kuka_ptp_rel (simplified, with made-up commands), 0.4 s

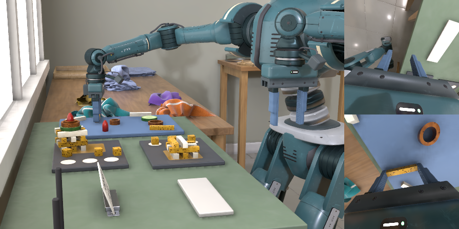R joints 77 67 -89 73 -91 78 29, 481 -491 29, 0 1 -100, 39 92 1, 80. L joints 111 83 -104 134 -84 93 -54, 309 316 157, 0 0 -100, 97 -25 0, 50. Torso joints 416. Base. Camera 999 1126 382, -44 -87 -20, -89 45 0

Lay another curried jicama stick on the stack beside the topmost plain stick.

R: PTP_REL {A1 1.54, A2 0.66, A3 0.65, A4 1.35, A5 -0.12, A6 2.22, A7 0.66}
R: GRIP(77.1)
L: PTP_REL {A1 0.00, A2 0.05, A3 0.00, A4 0.02, A5 -0.01, A6 0.00, A7 -0.03}
